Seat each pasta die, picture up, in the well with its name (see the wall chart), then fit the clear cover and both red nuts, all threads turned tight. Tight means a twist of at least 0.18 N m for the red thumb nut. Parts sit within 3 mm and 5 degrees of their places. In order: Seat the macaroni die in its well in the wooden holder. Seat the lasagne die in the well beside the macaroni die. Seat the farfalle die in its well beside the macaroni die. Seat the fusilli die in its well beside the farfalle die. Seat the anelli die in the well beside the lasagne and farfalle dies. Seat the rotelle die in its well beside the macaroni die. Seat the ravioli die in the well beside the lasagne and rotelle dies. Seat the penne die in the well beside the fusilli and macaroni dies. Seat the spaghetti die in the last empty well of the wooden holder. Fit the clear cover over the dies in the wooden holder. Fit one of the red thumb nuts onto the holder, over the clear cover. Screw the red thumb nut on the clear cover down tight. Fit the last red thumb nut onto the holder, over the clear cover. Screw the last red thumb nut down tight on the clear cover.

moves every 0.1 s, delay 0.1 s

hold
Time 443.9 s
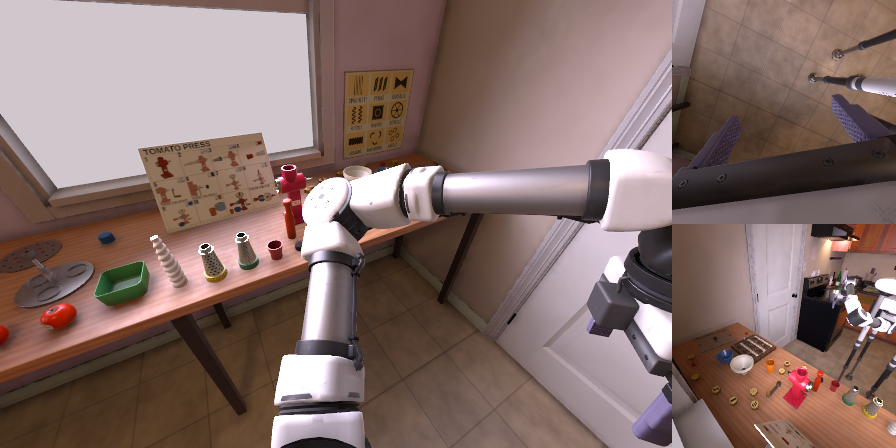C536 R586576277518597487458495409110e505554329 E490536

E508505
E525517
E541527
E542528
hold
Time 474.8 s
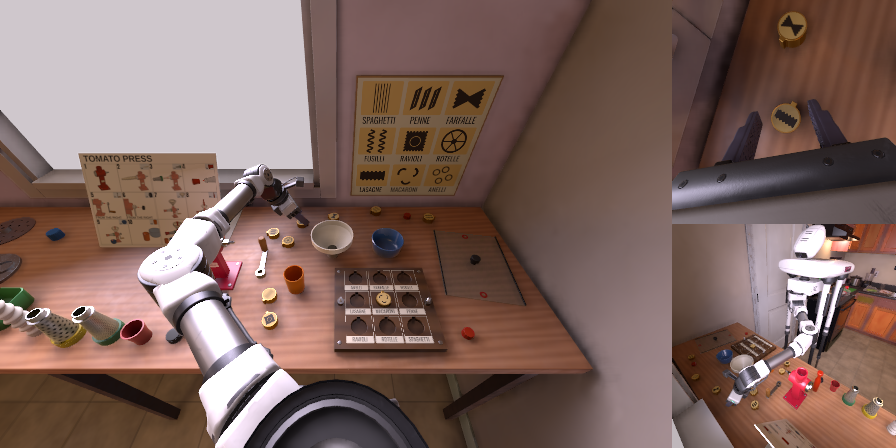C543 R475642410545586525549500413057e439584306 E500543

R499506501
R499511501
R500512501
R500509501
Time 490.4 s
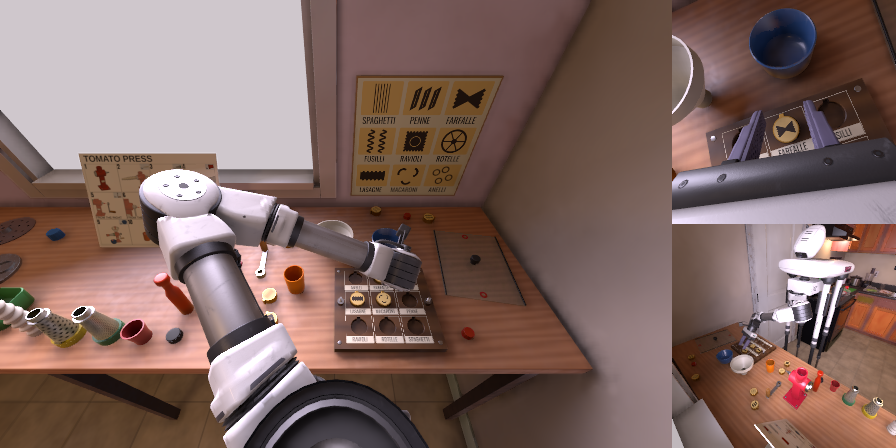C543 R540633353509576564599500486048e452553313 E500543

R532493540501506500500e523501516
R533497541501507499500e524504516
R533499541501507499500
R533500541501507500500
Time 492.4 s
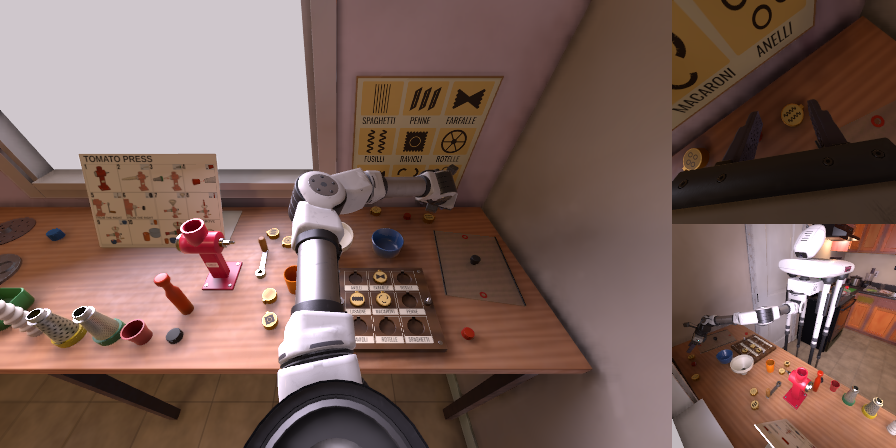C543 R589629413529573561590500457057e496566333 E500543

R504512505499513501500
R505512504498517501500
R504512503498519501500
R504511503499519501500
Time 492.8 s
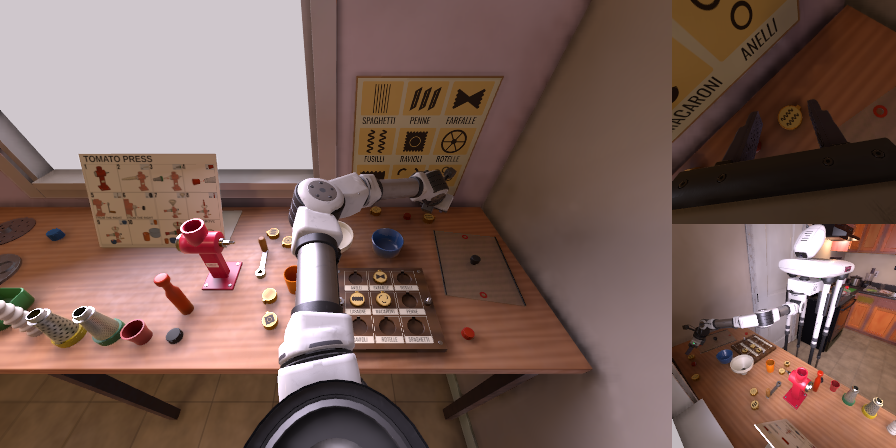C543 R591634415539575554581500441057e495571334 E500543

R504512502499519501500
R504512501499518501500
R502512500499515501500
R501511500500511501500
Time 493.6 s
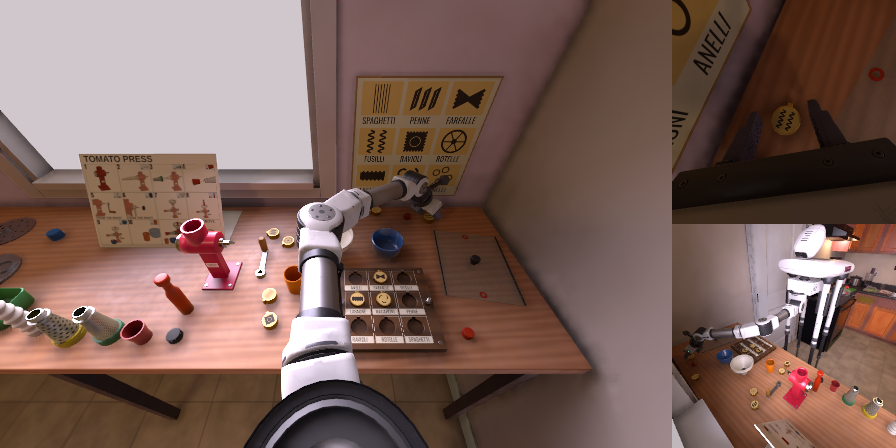C543 R593641416554576535554500416057e496584334 E500543

hold
R499505501
R499510502
R499512502
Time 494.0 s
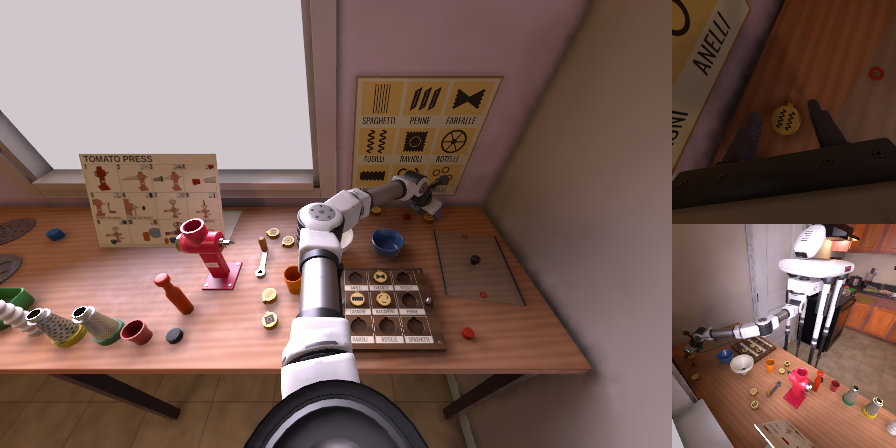C543 R593642416555576535554500416057e496585334 E500543

R500509501
R500505500
hold
hold
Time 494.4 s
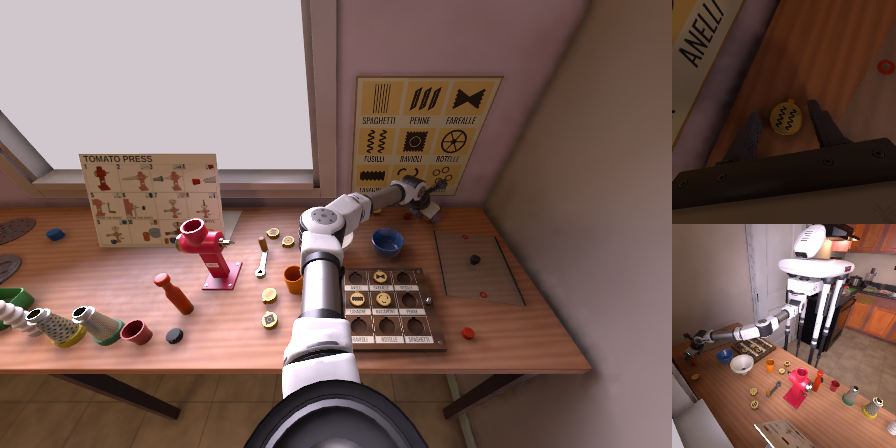C543 R593646417555576535554500416057e497587334 E500543

R500500500500500501471
hold
hold
hold
hold
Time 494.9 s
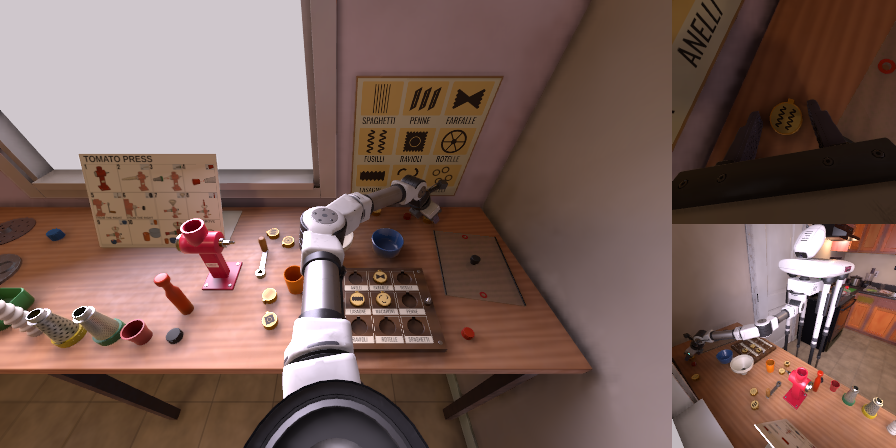C543 R593646417554577535554500416048e497587334 E500543

hold
hold
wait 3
R500492500
R500483499500499500500
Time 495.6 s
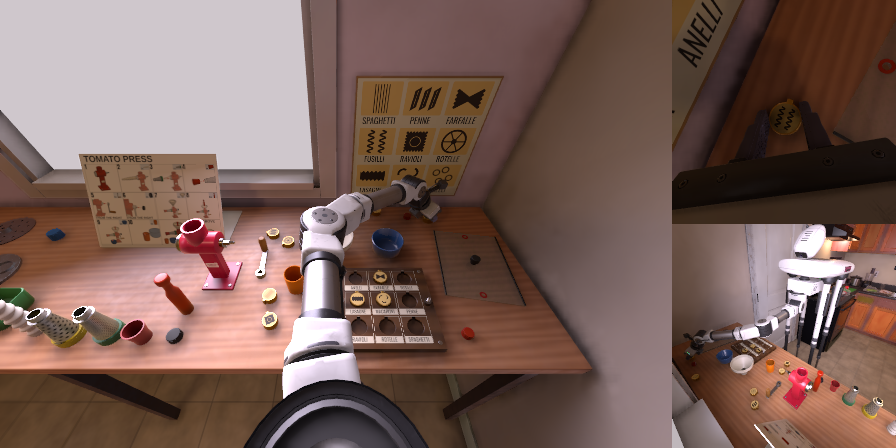C543 R593646417554577534554500416037e497587334 E500543

R498475498500497499500
R494474495500495499500
R486476489500490500500
R480480482500486500500
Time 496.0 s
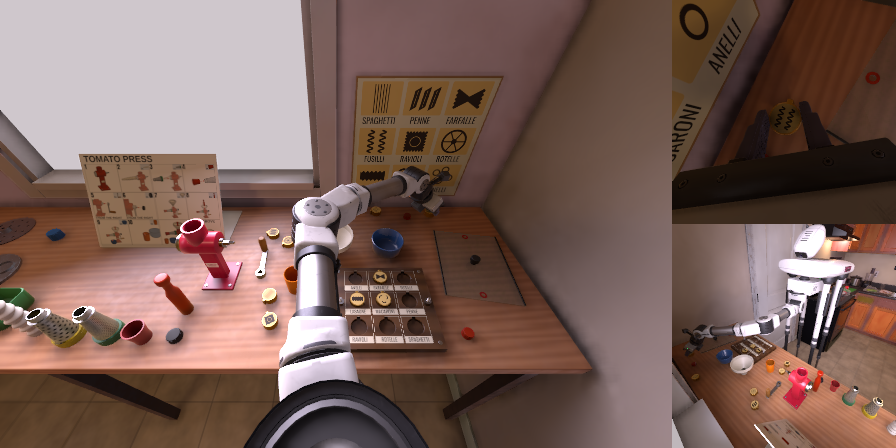C543 R591636415552577537558500419037e494581334 E500543

R475488477500484500500
R473494475500483500500
R472498474500483500500
R472499474500483500500
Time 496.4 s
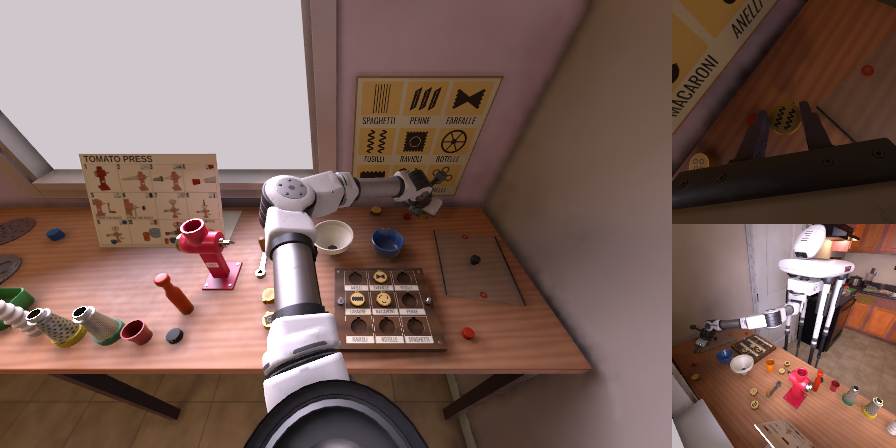C543 R581632405542576549576500435037e483567331 E500543

R476500477500487500500e482484491
R482500482499492500500e486490493
R490500490e492495496
Re498498499
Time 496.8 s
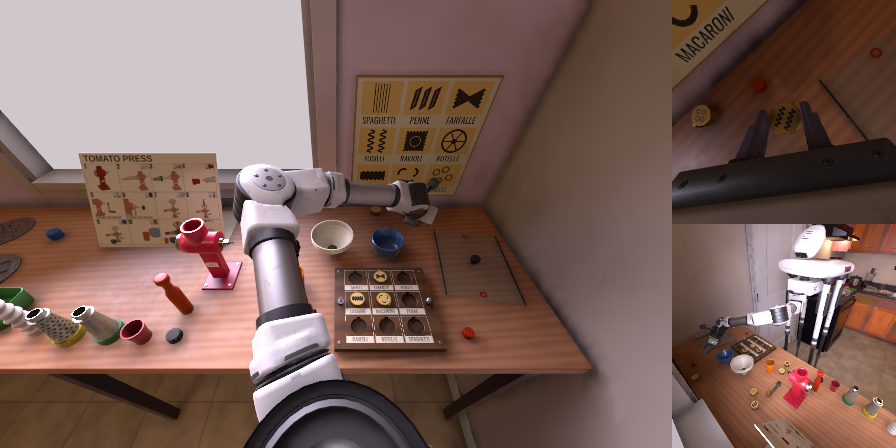C543 R571632397534577554585500447037e475560327 E500543

hold
hold
hold
B500499500
B500495500
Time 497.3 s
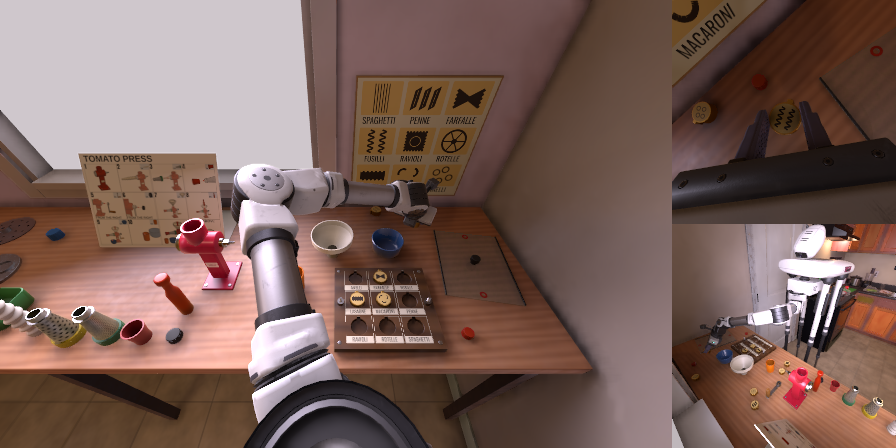C543 R571632396534577554585500447037e474559327 E500543

B500488500
B501479500
B501471499
B501465499
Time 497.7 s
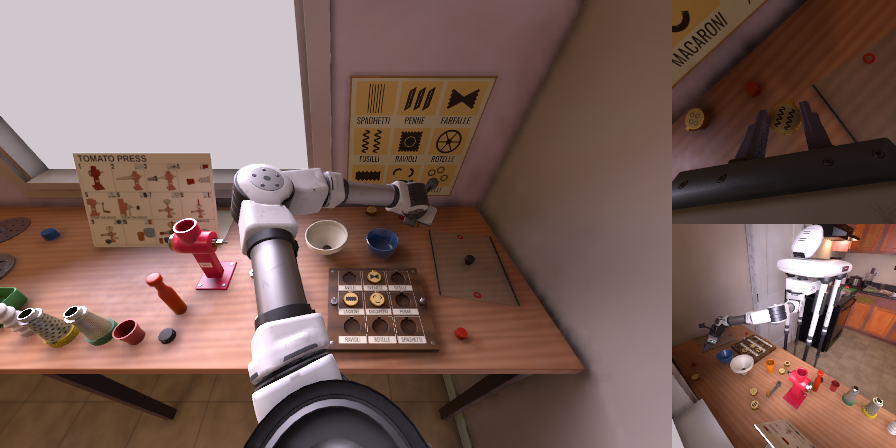C543 R571632396534577554585500447037e473560327 E500543

B501463499
B501462500
B501463500
B501467499
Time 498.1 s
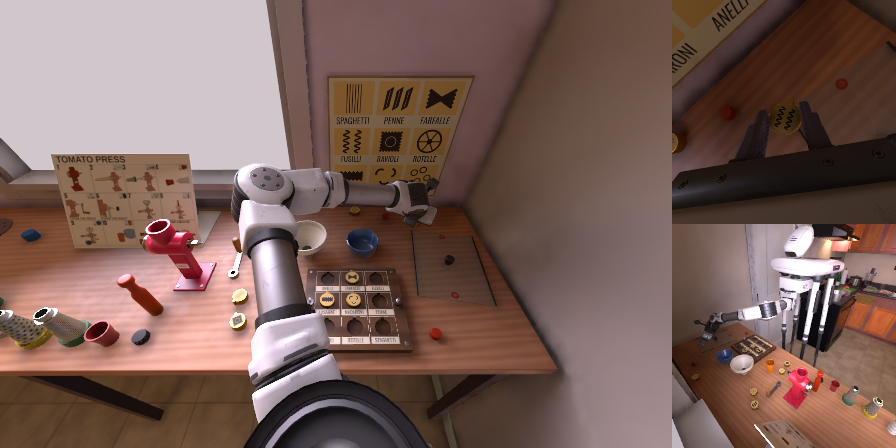C543 R571632396534577554585500447037e472559327 E500543

B500473499
B500481499
R499499500501500499500 B500490500
R499499500
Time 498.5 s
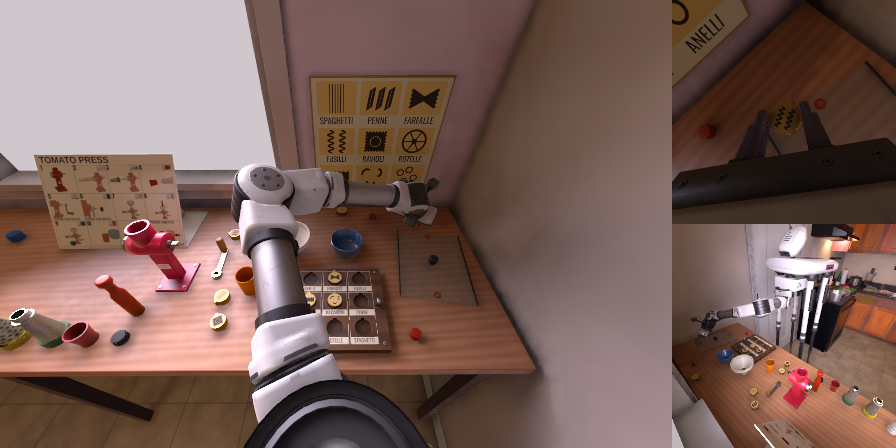C543 R571632396533577554585500447037e473560327 E500543

hold
hold
hold
hold
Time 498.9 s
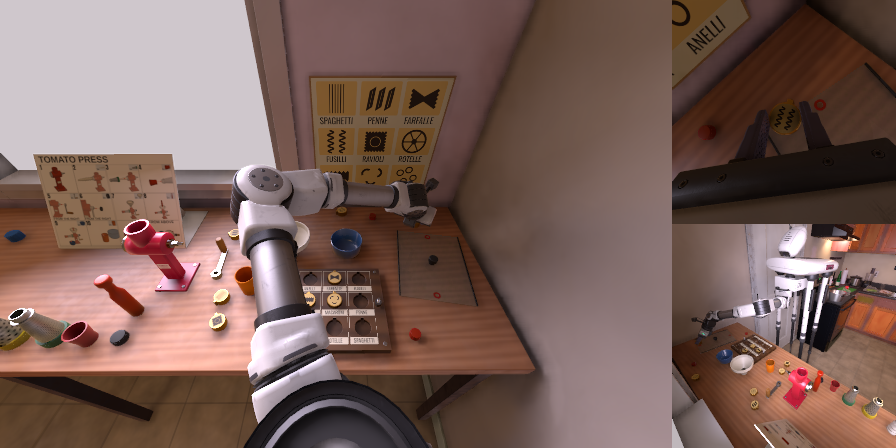C543 R571632396534576555585500447037e474560327 E500543

hold
hold
R501500485500497500500
R501502467500493500500
R502503450500483500500
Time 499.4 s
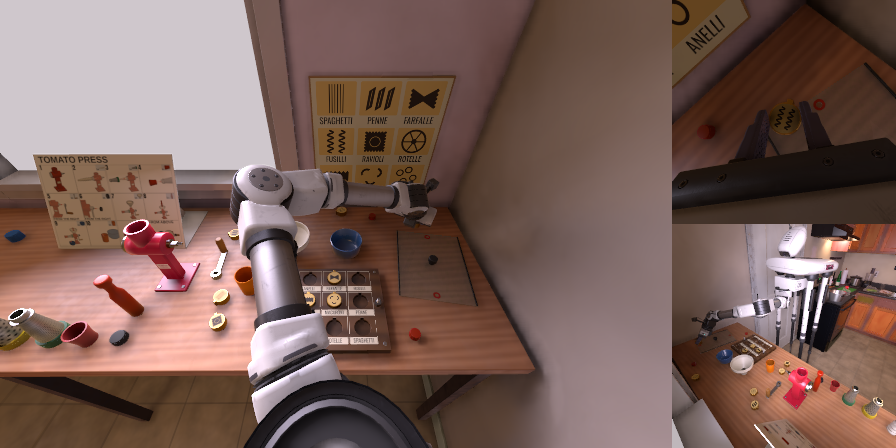C543 R571632394533577555586500449037e473560327 E500543

R500503441500473500500e516497505
R494503437501468500500e523497507
R483504439501467500500e523499507
R467505447500467500500
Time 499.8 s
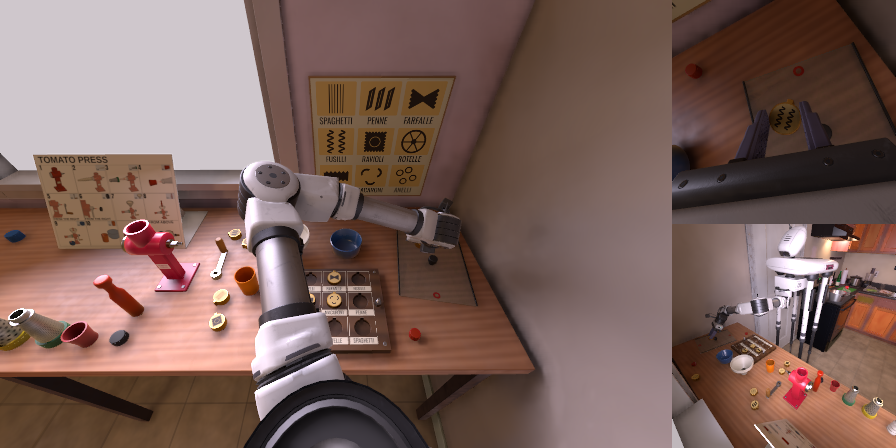C543 R571633371514576563598500479037e478558328 E500543

R453504456500467501500
R442505466500467501500
R439505473500469501500
R447504480500477500500e478501492
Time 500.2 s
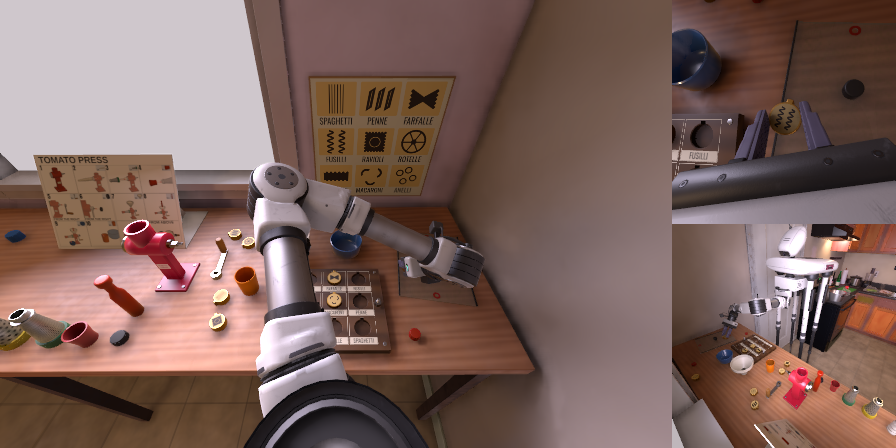C543 R553636352484576563597499525037e479560329 E500543

R460504486499487500500
R478502492499495501500
R492501497
hold
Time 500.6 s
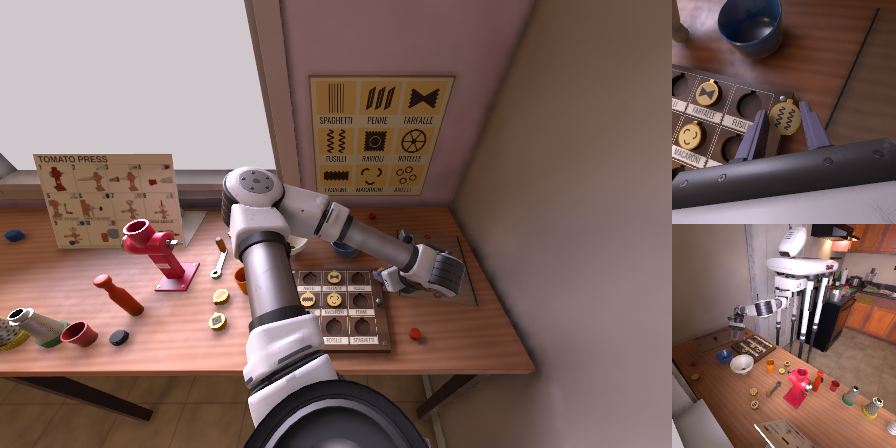C543 R537637346471577557589499546037e470560326 E500543

hold
R503501504500499500500
R506502507
R505505506
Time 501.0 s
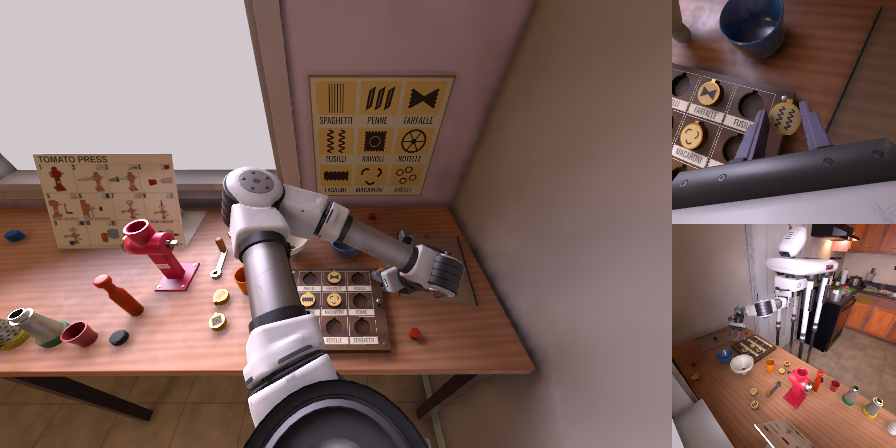C543 R537637347470576557589500546037e471560326 E500543

R502507502
R500508500
R500509499
R500510500
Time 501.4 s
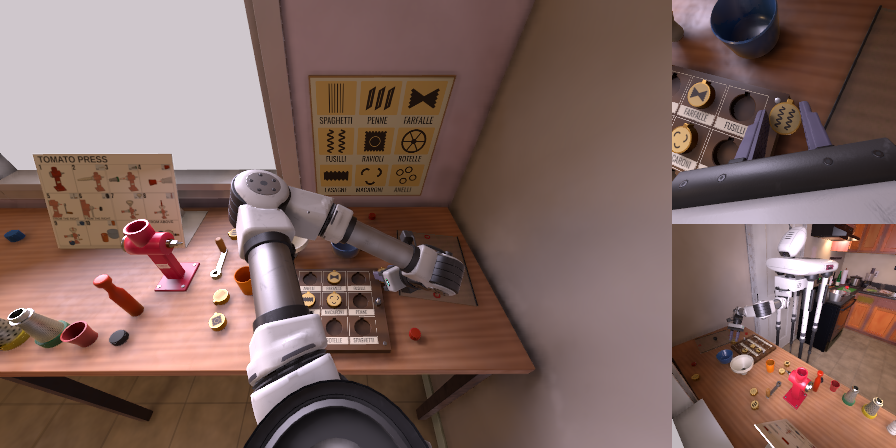C543 R538640348470576557588500547037e472562327 E500543

R500510500
hold
R500511500
hold
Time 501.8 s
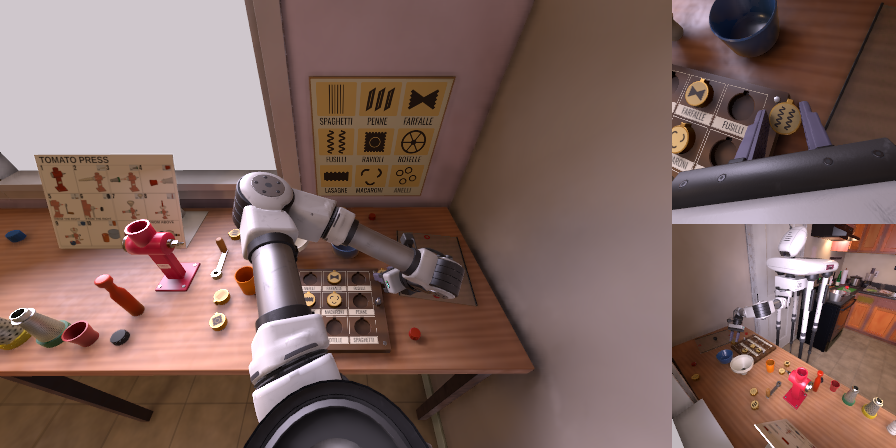C543 R538641349469575558588501547038e474563328 E500543

hold
R500504500
R500498500
R500491500
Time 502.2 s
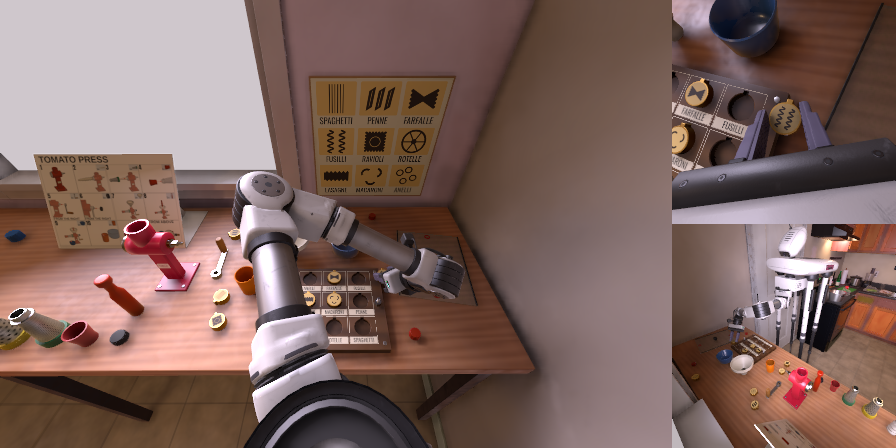C543 R538641348469576558588500547037e473563328 E500543

R500486500
R499489499
R500495500
hold
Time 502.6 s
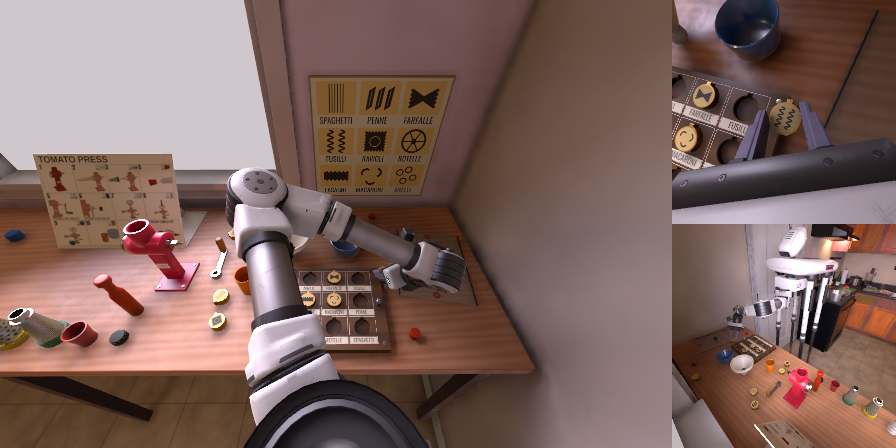C543 R538637348470577557588500547037e471561326 E500543

hold
R500504499
R500509499
R500511500
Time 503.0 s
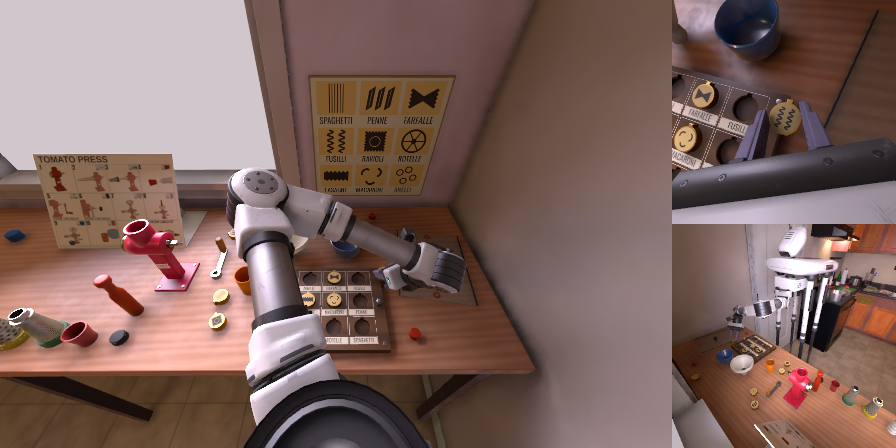C543 R538638348470576557588500547037e472561326 E500543

R500510500
R500510500
R500509499
R500510499
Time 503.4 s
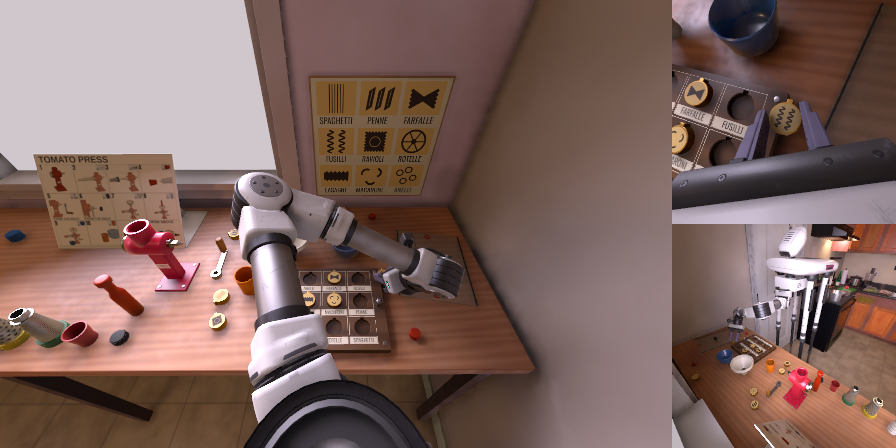C543 R538641349469576558588500547037e473564328 E500543

hold
hold
R500504500
R500497500
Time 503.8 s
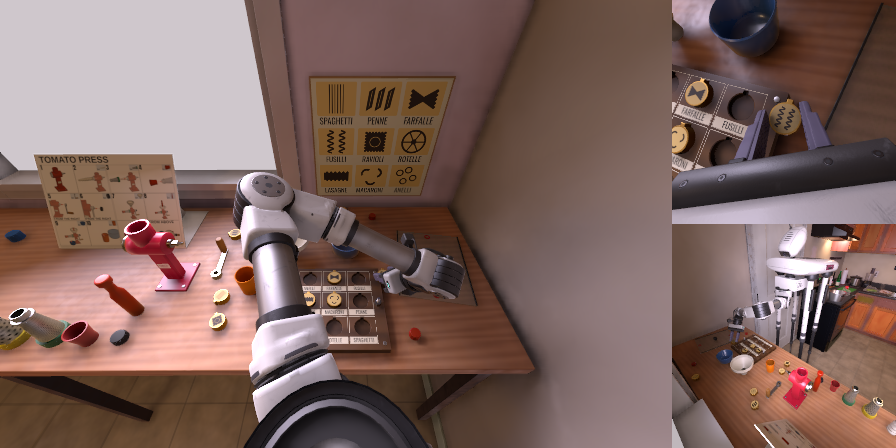C543 R538641349469575558588501547037e474564328 E500543

R500491500
R499486500
R500489499
hold
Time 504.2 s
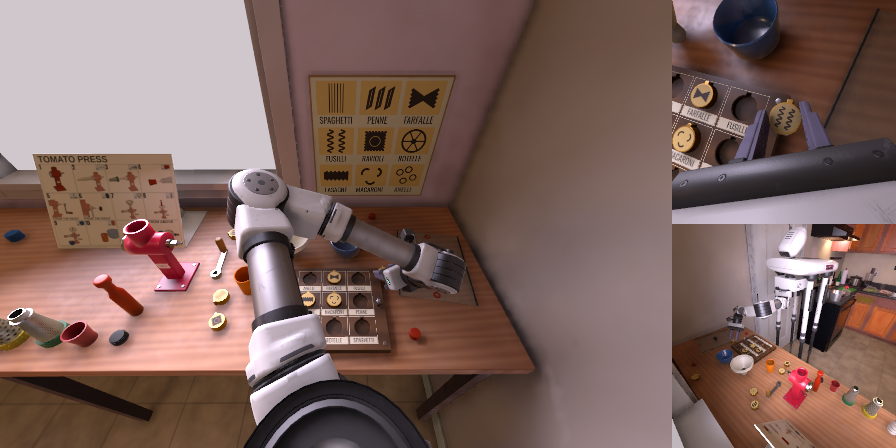C543 R538637348470577557588500547037e472562327 E500543

hold
hold
R499504500
R499508500
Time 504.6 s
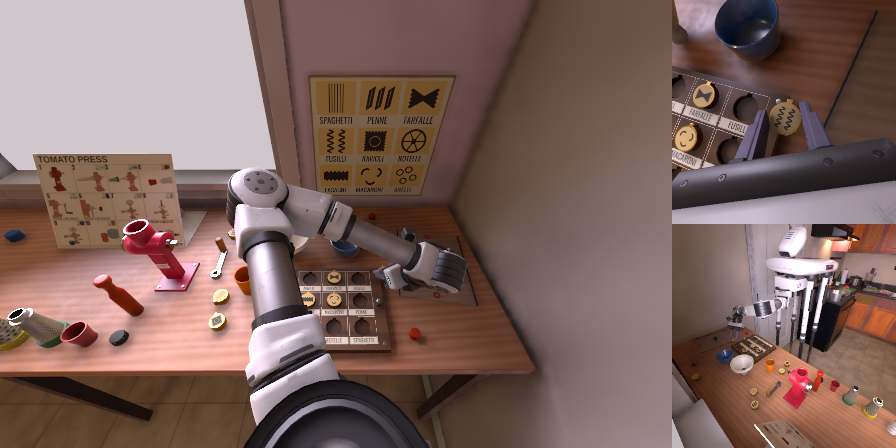C543 R538637348470576557588500547037e472561326 E500543

R499510500
R500510500
R500510500
R500509500
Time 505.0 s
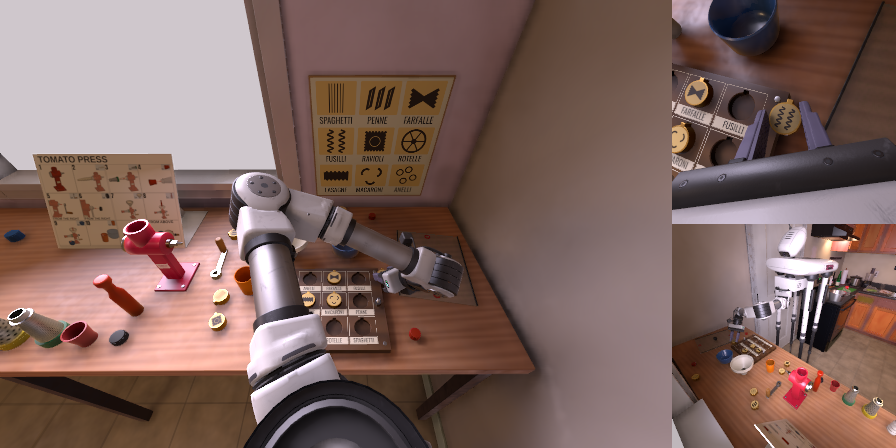C543 R538641348470576557588500547038e472563327 E500543

R500510500
hold
hold
R500504500
R500497500
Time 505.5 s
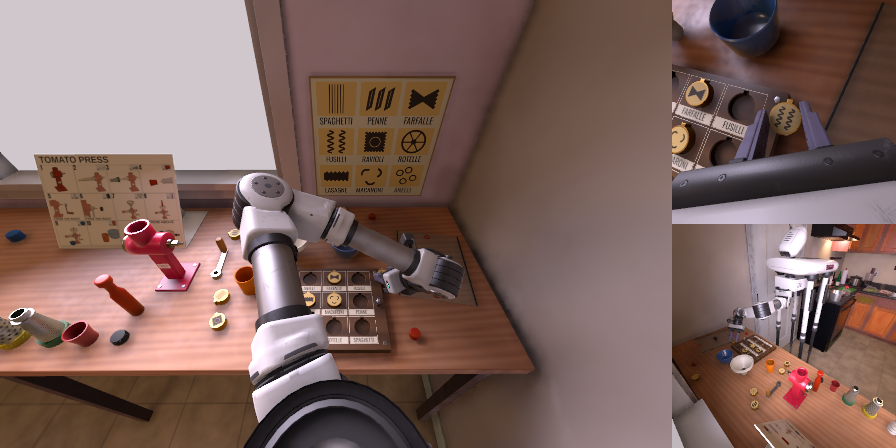C543 R538641349469575558588501547037e473564328 E500543

R500491500
R500486500
R500489499
hold
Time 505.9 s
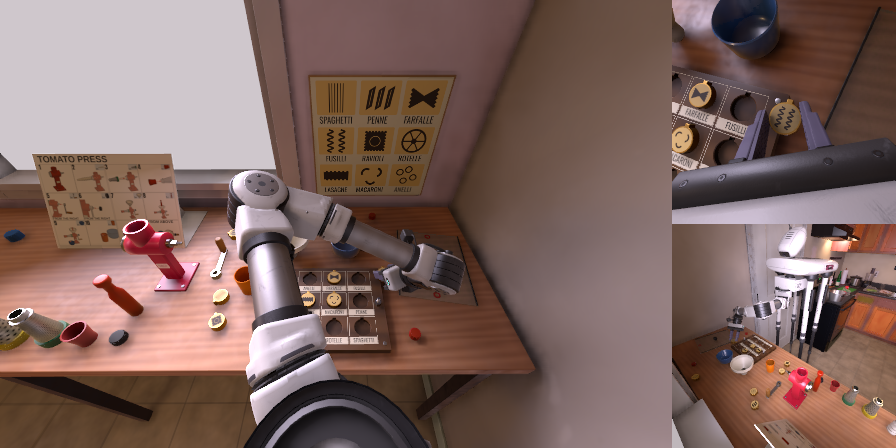C543 R538638348470577557588500547037e471562326 E500543

hold
hold
R500504500500499500500
R500508500e504502502
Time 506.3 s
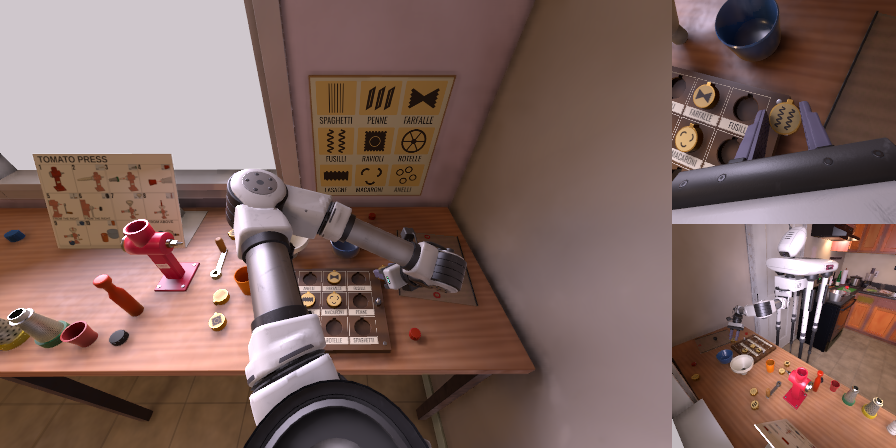C543 R538637348470576557588500547037e471561326 E500543

R500510500
R500510500
R500510500
R500509500
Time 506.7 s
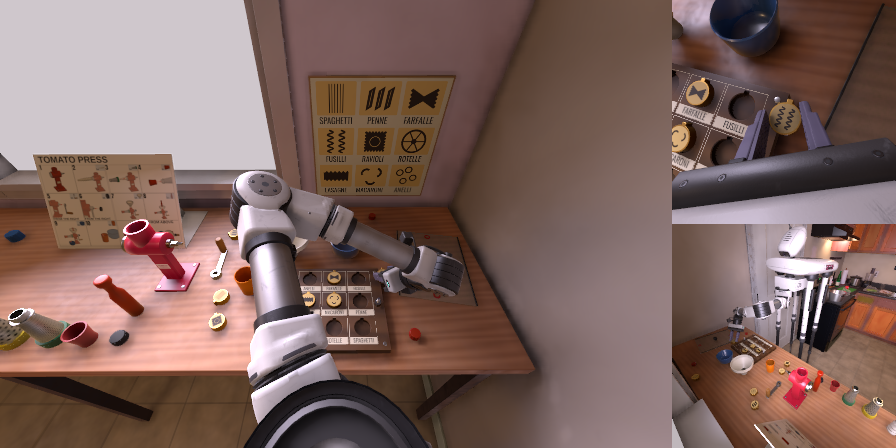C543 R538641348469577557588500547037e473563327 E500543

R500510499
hold
hold
R500504499
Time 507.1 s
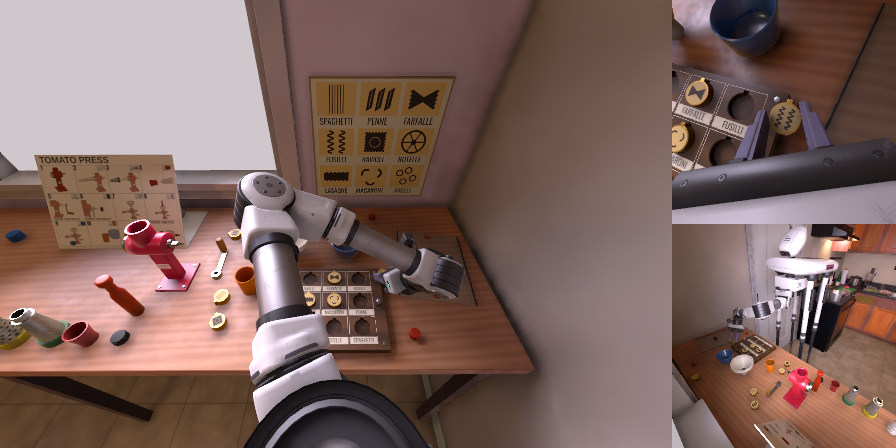C543 R538641349468575558588501547037e474564328 E500543

R500497500
R499491501
R499486500
R500489499
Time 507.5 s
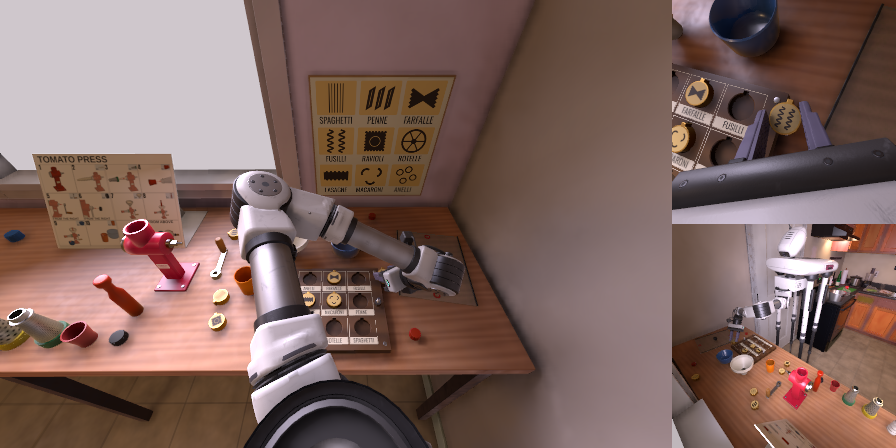C543 R538640348469577557588500547037e472562327 E500543

hold
hold
hold
R500504499
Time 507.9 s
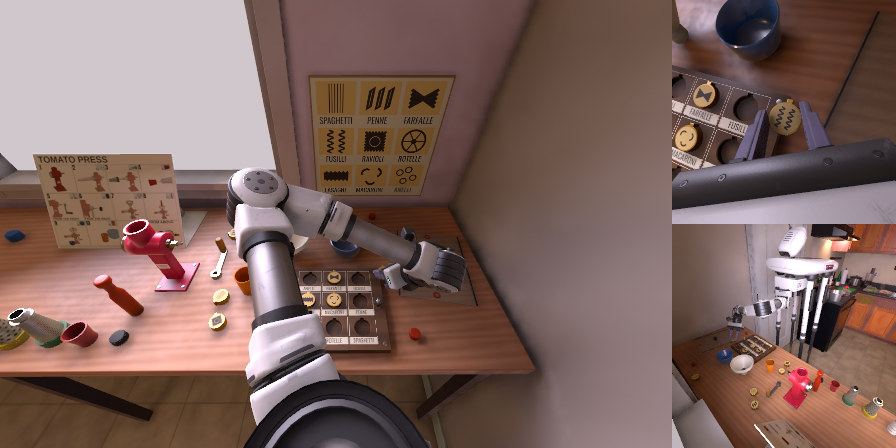C543 R538637348470577557588500547037e472561326 E500543

R500508499500501500500
R500510500
R500510500
R500510500
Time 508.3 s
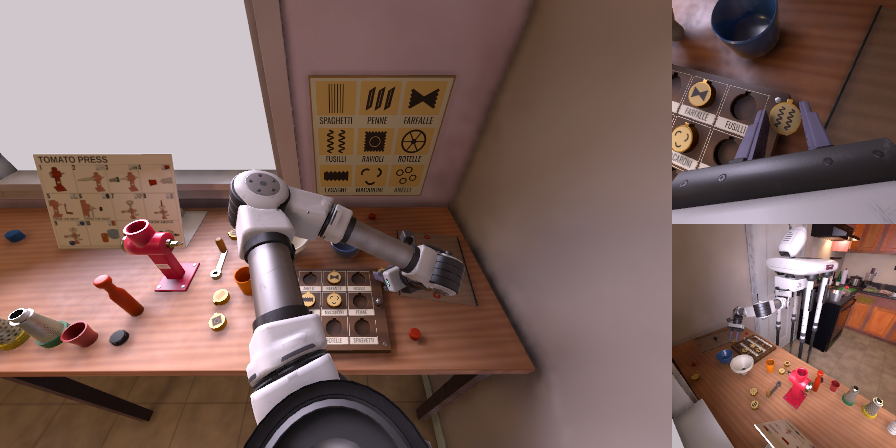C543 R538640348470577557588500547037e472562327 E500543

R500509500
R500510500
hold
hold
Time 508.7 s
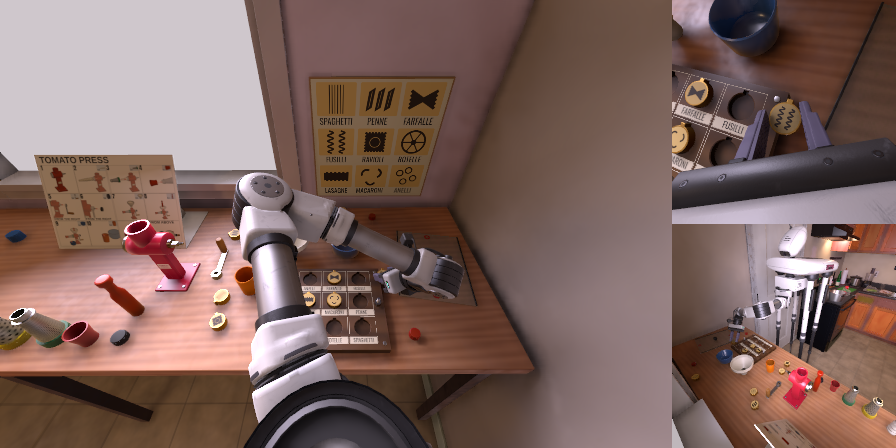C543 R538641349469576558588501547037e473564328 E500543

R500504500
R500497500
R500491500
R500486500
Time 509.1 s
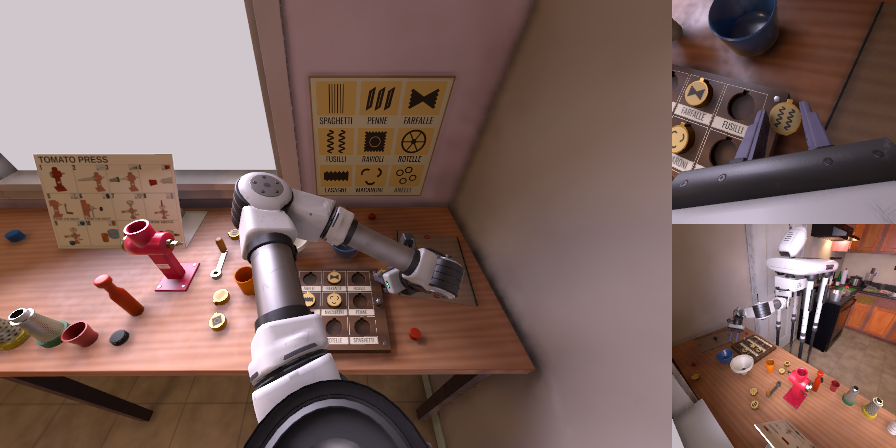C543 R538641348470576557588500547037e473563327 E500543

R500489499
hold
hold
hold
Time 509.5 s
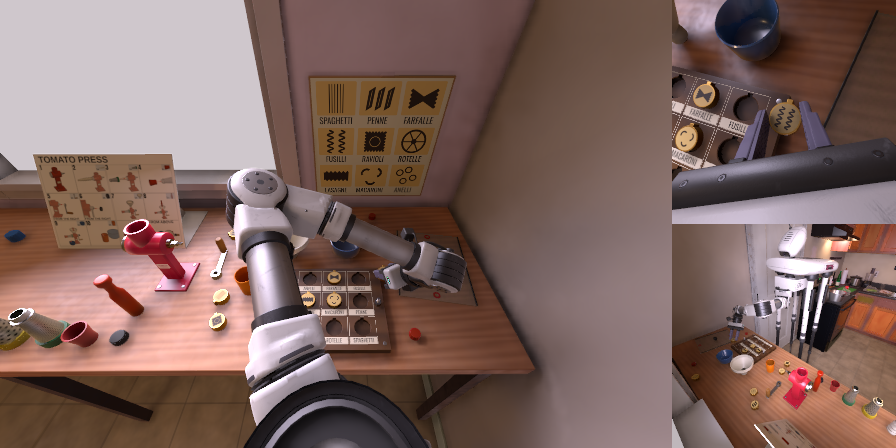C543 R538637348470577557589500547037e471561326 E500543

R500504500
R500508500
R500510500
R500510500
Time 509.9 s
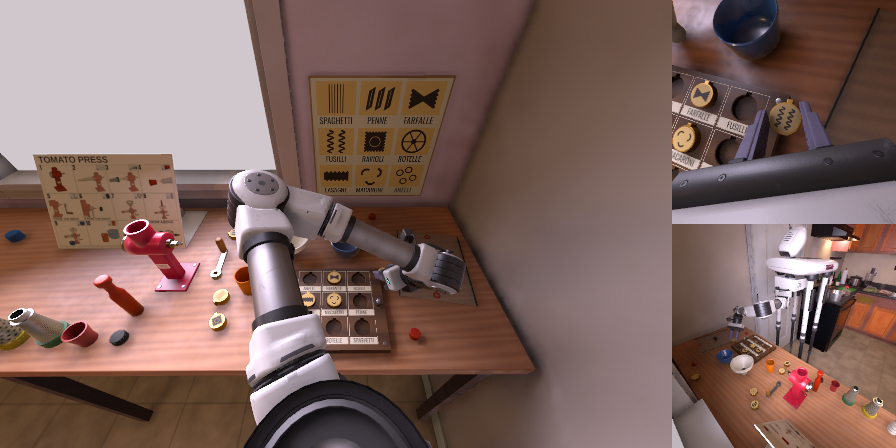C543 R538639348470577557588500547037e472562327 E500543

R500510500
R499509500
R499510499
hold
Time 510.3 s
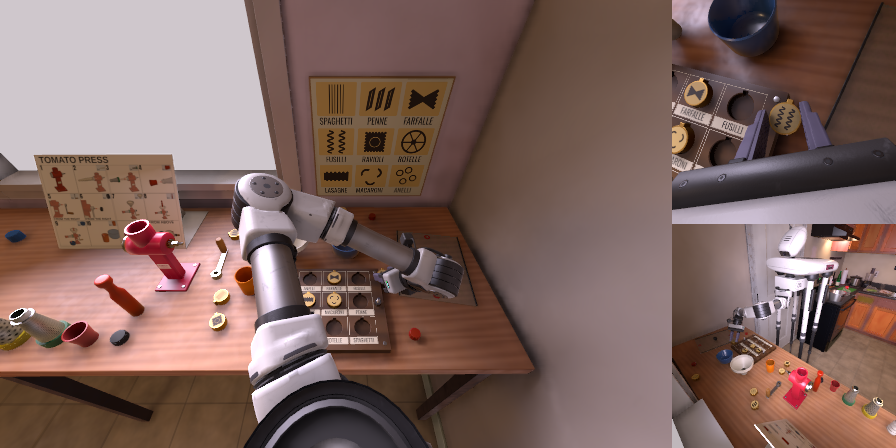C543 R538641349469576558588500547037e473564328 E500543

hold
R499504500499500499500
R499497500
R499491500
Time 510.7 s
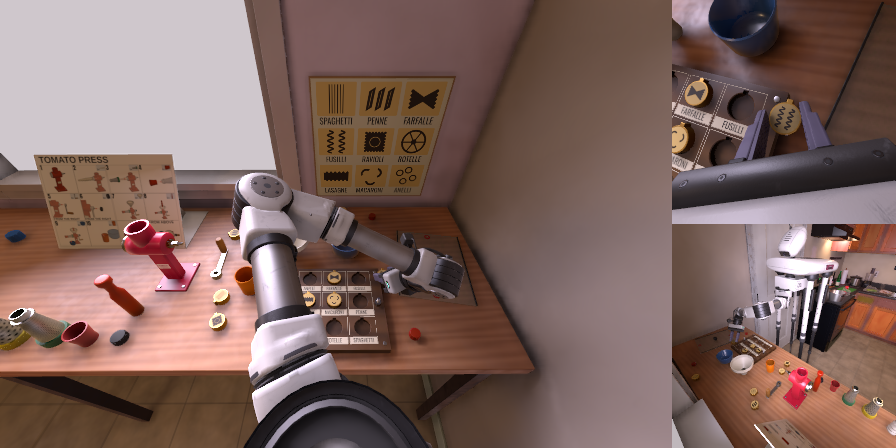C543 R538641348469576557588500547037e473564328 E500543

R500486500
R500489499
hold
hold
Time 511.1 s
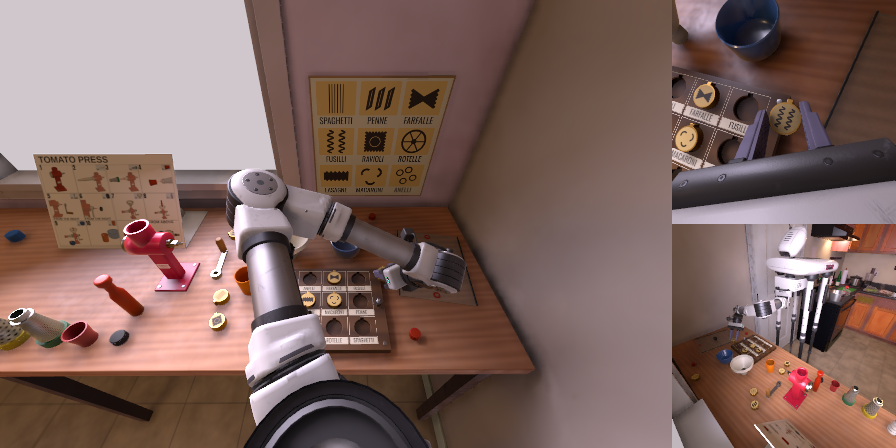C543 R538637348470576557588500547037e471561326 E500543

hold
R492499500
R482498500e483492491
R470498500e471488484
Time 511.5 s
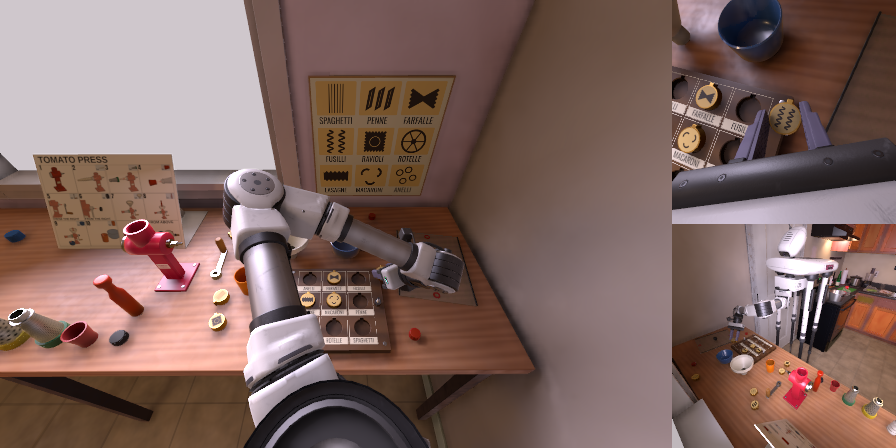C543 R536637348470576557588500547037e470561326 E500543

R463499500
R467501500
R477501500
R489501500
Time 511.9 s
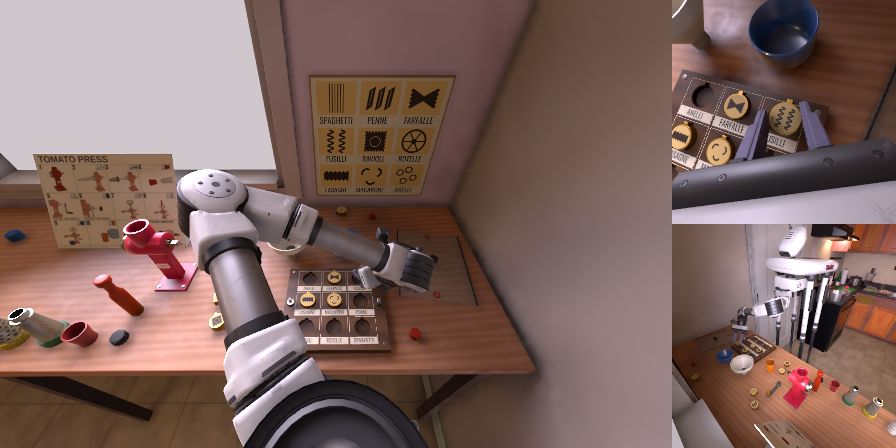C543 R523637348470576557589500547037e458557318 E500543

hold
hold
R500499499
R500500499
R500504499
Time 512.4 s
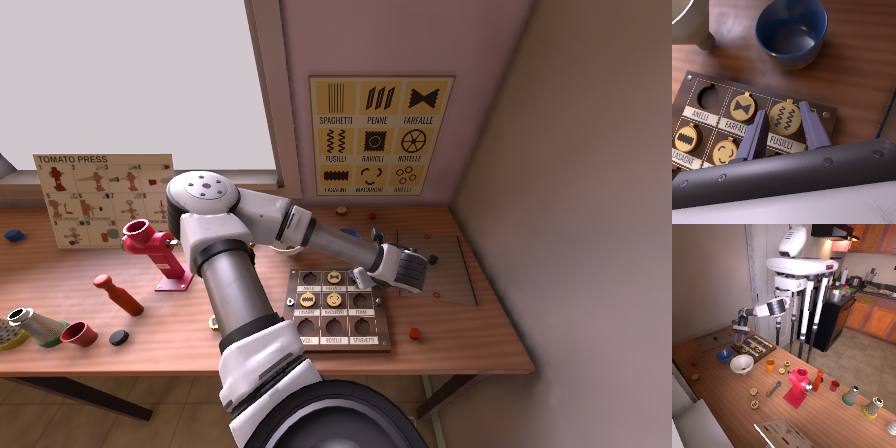C543 R521637348470576557588500547037e455557317 E500543

R500508500
R499510500
R499510499
R500510499
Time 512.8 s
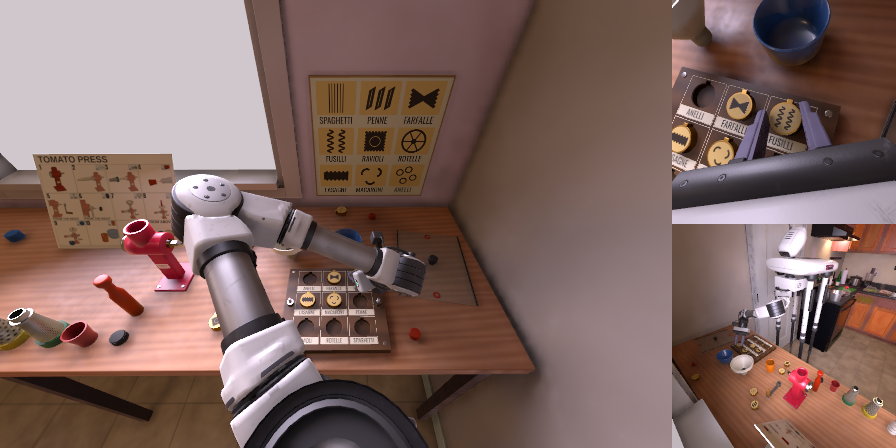C543 R520640348470576557588500547037e456558317 E500543

R500509500
R500506499
hold
hold
